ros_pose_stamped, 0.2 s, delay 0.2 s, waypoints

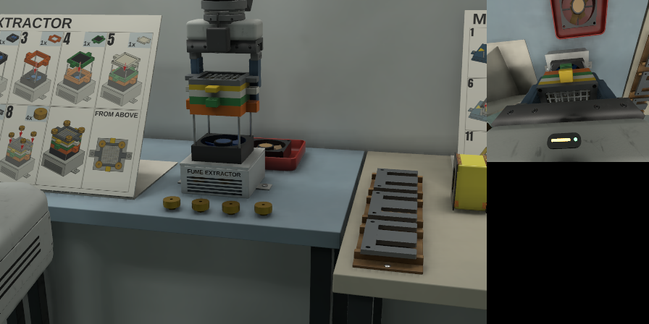R 442 -313 940, 0 -1 -100, -20 -98 1, 80. Base. Camera -553 -398 1141, 95 6 -30, 6 -100 -1
pose: {position: {x: 0.4418, y: -0.3126, z: 0.9398}, orientation: {x: 0.995, y: -0.103, z: 0.000, w: 0.003}}
gripper: {position: 0.0797}
base: {forward: 0.0000, left: 0.0000, turn_left: 0.000}

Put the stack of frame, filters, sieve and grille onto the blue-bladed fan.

pose: {position: {x: 0.4418, y: -0.3126, z: 0.8998}, orientation: {x: 0.995, y: -0.103, z: 0.001, w: 0.001}}
gripper: {position: 0.0699}
base: {forward: 0.0006, left: 0.0000, turn_left: 0.000}
